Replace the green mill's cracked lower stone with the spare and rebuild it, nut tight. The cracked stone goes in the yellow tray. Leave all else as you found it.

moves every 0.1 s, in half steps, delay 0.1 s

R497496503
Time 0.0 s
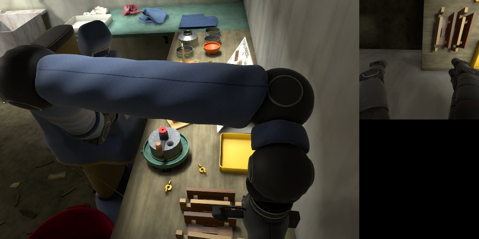C542 R525632301500600500516500599152t500408677i515590678m485590678e425553353

R499492504
R499480502e510490495
R499464502e509472493
R497450503e510462495
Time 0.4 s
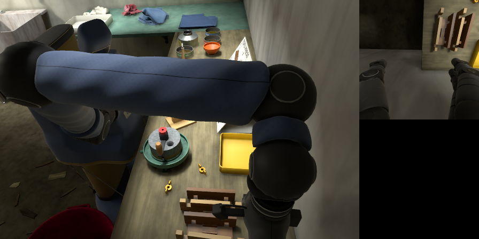C542 R525629301500600500516500599152t500408677i515590678m485590678e426552354

R497444503e515460501
R499448504e513462500
R499452504e511464498
R497458501e511466493
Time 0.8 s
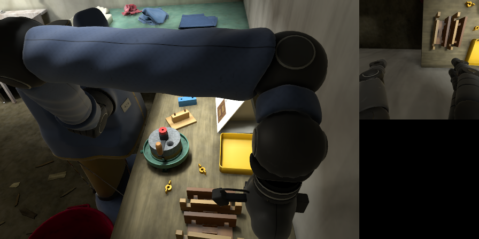C542 R525616301500600500516500599152t500408677i515590678m485590678e426539355

R497458503e511466493
R499462504e508468490
R499474504e505476487
Re506494489
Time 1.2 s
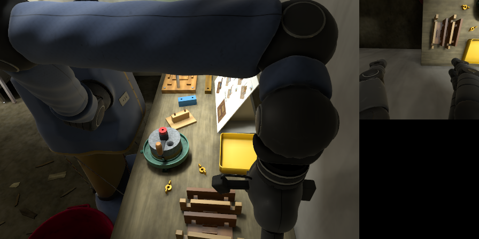C542 R525609301500600500516500599152t500408677i515590678m485590678e426532354

hold
hold
hold
hold
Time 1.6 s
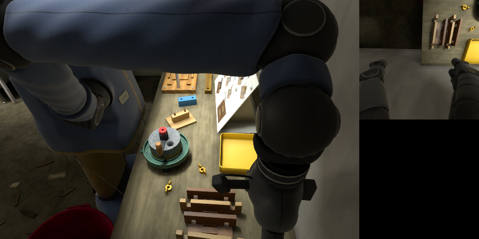C542 R525609301500600500516500599152t500408677i515590678m485590678e425531353

B500501500
B499505502
B498512505
B496520507
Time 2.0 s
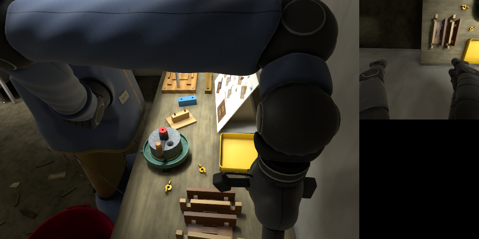C542 R526610303500600500516500599152t500408677i515590678m485590678e425531354

B495527509
B493534512
B492540514
B492546516
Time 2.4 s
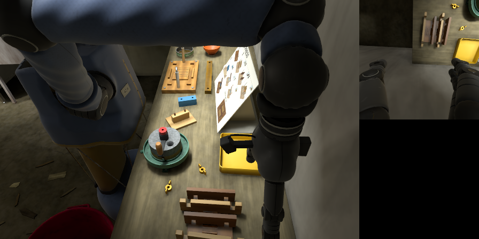C542 R532609325500600500512500599152t500408677i515590678m485590678e430530373

B492551518
B490556520
B489560521
R494492504 B488563522
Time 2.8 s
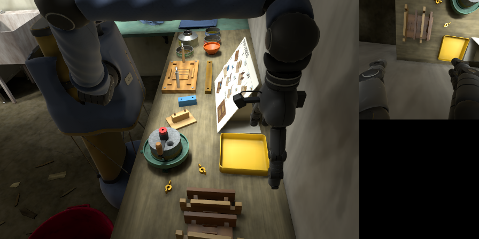C542 R541610354500600500507500600152t500408677i515590678m485590678e436531393

B488566523
B487568524
B487569524
B486569525
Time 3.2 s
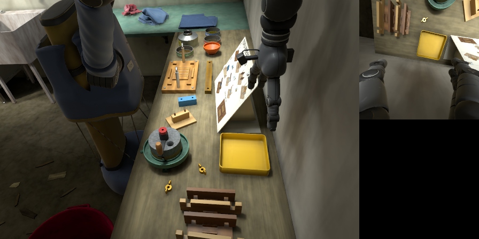C542 R550609401500600500499500600152t500408677i515590678m485590678e443531435

B486569525
B488570524
B495572516
B493568517
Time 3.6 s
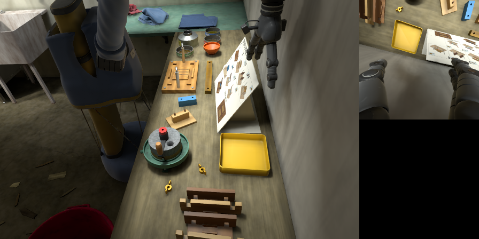C542 R557610445499600499492500600152t500408677i515590678m485590678e441530467

B487559523
B484551525
B488547521
B491543517
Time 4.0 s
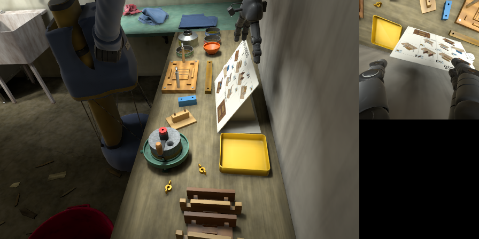C542 R557609480500600500485500599152t500408677i515590678m485590678e447531499

B492538514
B493532511
B495525509
B497518507
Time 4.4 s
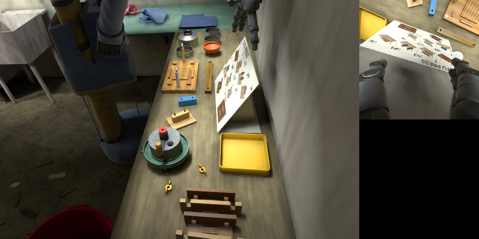C542 R556609501500600500482500598152t500408677i515590678m485590678e446531516

B498511504
hold
hold
hold
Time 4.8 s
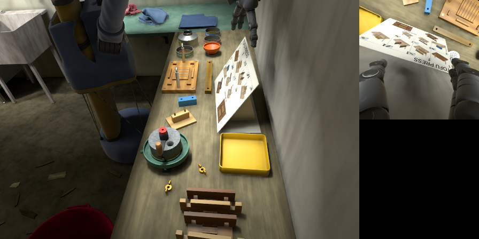C542 R557609505500600500481500598152t500408677i515590678m485590678e446531519

hold
hold
hold
hold
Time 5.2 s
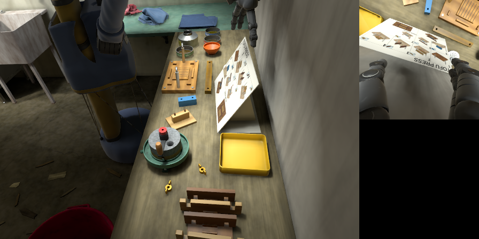C542 R557609505500600500481500598152t500408677i515590678m485590678e446531519

R496498500t500501500i500499500m500499500
R486500491500506500500t500509500i500491500m500491500e496502494
R474504479500514500500t500512500i500488500m500488500e483498489
R458508465500522500500t500511500i500489500m500489500e467494481
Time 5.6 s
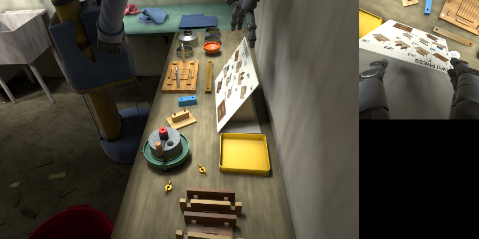C542 R556610503500600500484500599148t500414677i515584679m485584679e445530519

R446512450500528500500t500509499i500490499m500490499e453492478
R438516443500534500500t500507500i500489500m500489500e449498470
R434518441500536500500t500506500i500489500m500489500e451510454
R435520439498536499500t500506500i500488500m500488500e451518448
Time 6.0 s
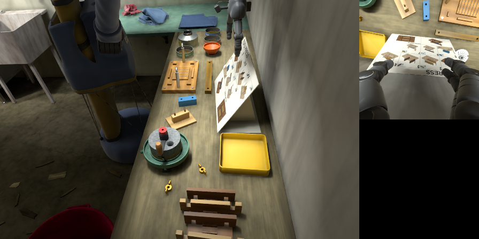C542 R544614492500600500507500600122t500426677i515570678m485570678e433528514

R436520438498536499500t500507500i500489500m500489500e451508465
R435518439500534500500t500507500i500489500m500489500e455506471
R434514441499534502500t500508500i500488500m500488500
R435518439499536502500t500508500i500488500m500488500e459514468
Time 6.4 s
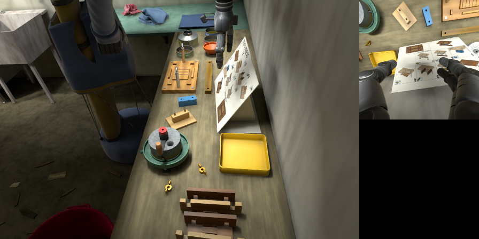C542 R530619477500600500534499594101t500433677i515557678m485557678e420530504

R435520439500536500500t500509500i500488500m500488500e457508478
R435518439500536500500t500509500i500488500m500488500e459512474
R435516439497536501500t500509500i500488500m500488500e462520464
R435518439497536501500t500509500i500489500m500489500e464512476
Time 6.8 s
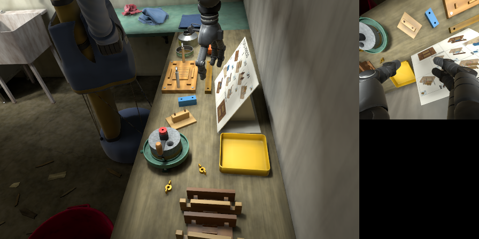C542 R514624461501600500562499579073t500445677i515541678m485541678e406533495

R435520439499536502500t500511500i500495500m500495500e466504487
R434516441499536502500t500511500i500495500m500495500e467512481
R435516439498536499500t500512500e466522472
R436520438498534499500t500501500i500498500m500498500e465528468
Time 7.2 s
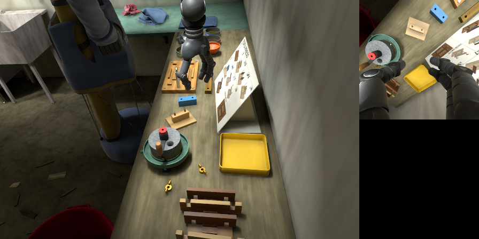C542 R500629447501600500581499558053t500458677i515534678m485534678e396536491

R435520439499534502500t500508498i500493498m500493498e474514484
R435518439499536502500t500504500i500500499m500500499e480502497
R436514442497536501500t500507499i500496499m500496499e474510488
R434516441498536499500t500513497i500492498m500492498e473522475
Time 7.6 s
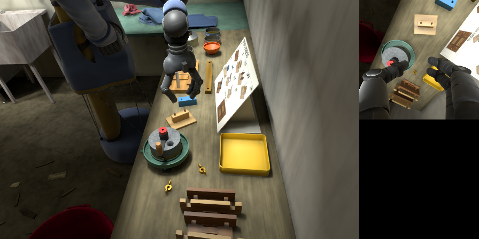C542 R486634433500600500594500534044t500464676i515531677m485531677e388538489

R435520439500536500500t500501500i500502501m500502501
R439518441499534502500
R447514448497530501500e490512488
R460510464497522501500e499496502
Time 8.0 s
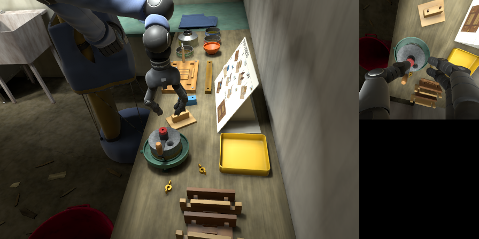C542 R473639420500600501600500508043t500466676i515532678m485532678e381542485

R472504479497520501500e504500500
R486500491500550500500e500518483
R494498498500584500500
R498498499500598500500
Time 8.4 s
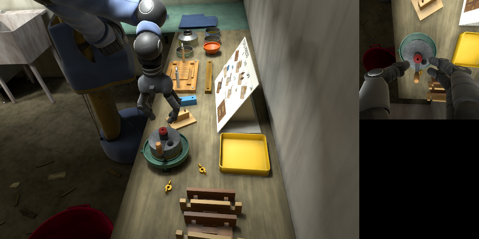C542 R470640417500600501598500479044t500466676i515532678m485532678e380542484

R499498502500600500500
R499496504500598500500e500534472
R499496504499594502500
R499496504499574502500e511506493
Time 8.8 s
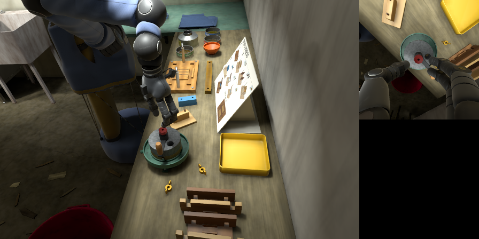C542 R470640417500600500549500413044t500466676i515532678m485532678e377550477

R499498502500548500500e517482513
R497496503500526500500e516482514
hold
hold
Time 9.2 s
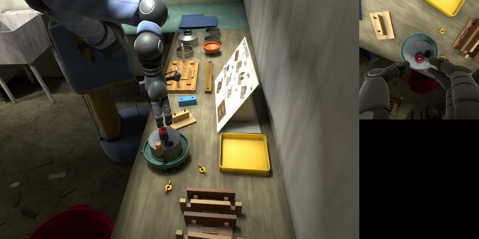C542 R470640417500600500527500404044t500466676i515532678m485532678e378547480

hold
hold
hold
hold
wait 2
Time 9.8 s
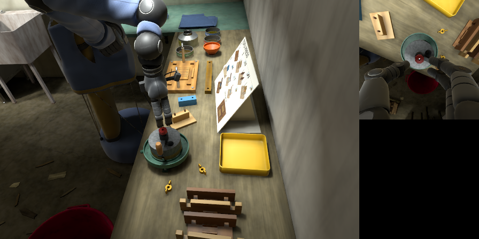C542 R470640417500600500527500404044t500466676i515532678m485532678e378547480

R497494503
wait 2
R499496504
hold
R497502501i500499500m500499500
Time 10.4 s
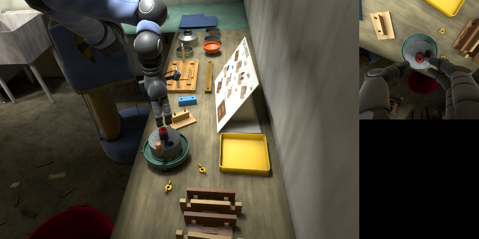C542 R470639417500600500527500404044t500466676i515532678m485532678e378546480

R496514500t500505499i500496499m500496499e506498500
R496528500t500501500i500499500m500499500e507496503
R496536499t500506499i500495499m500495499e501510492
R494542498t500500501i500501500m500501500e497526480
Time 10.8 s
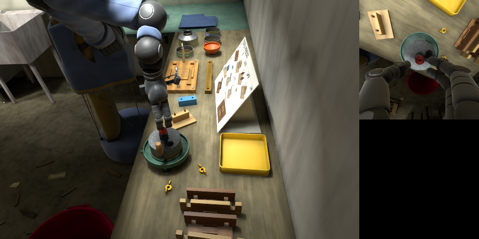C542 R469644417500600500527500404040t500468676i515530678m485530678e378545481

R496540499e494528476
R496534499i500502501m500502501e497524480
R497524501t500499500
R499516504t500506500i500495500m500495500
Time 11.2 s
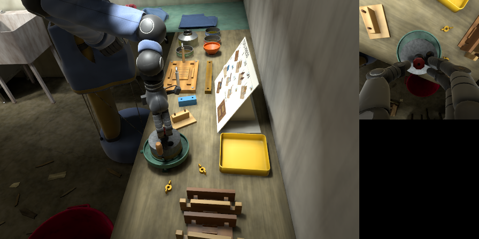C542 R469654416500600500527500404041t500468677i515531678m485531678e376550477

R499508504t500513500i500488500m500488500
R499502502i500488500m500488500
Rt500501500i500496500m500496500
Rt500507496i500497498m500497498
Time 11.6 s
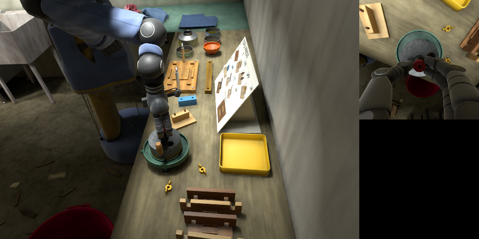C542 R469655416500600500527500404023t500476678i515521678m485521679e376551477

Rt500518492i500491495m500490495
Rt500528487i500483492m500483492
hold
Rt500528487i500483494m500482493
R498494499499494497500
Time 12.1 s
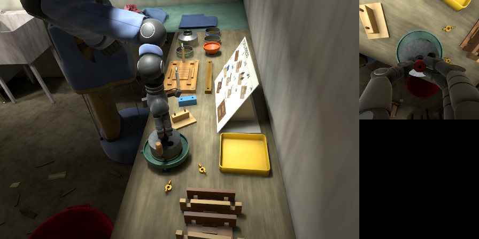C542 R469656416500600500527500404019t500478676i515519676m485519676e376551477

R498494499499480497500
R498494499500466500500
R498494499500462500500
R498494499498452499500
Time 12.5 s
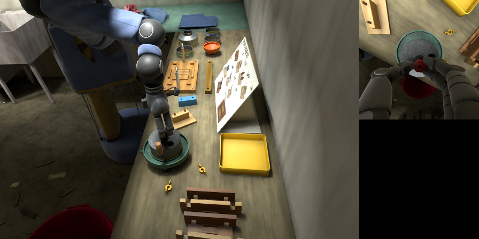C542 R469656416500600500540500409018t500478676i515518676m485519676e376550477

R497494497498428499500e525476520
R497494497500408500500
R499494497498398499500
R499494497498394499500e534466530
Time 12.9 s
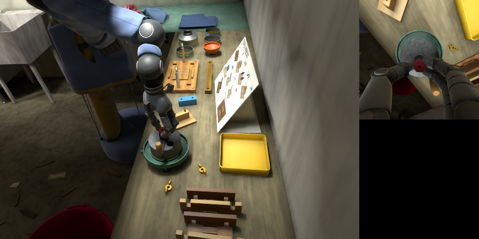C542 R468656416500600501580500440018t500478676i515518676m485519676e379545482

R498494495498394499500
R500494496498394499500
R500496496498394499500
R500496496498394499500e548470533
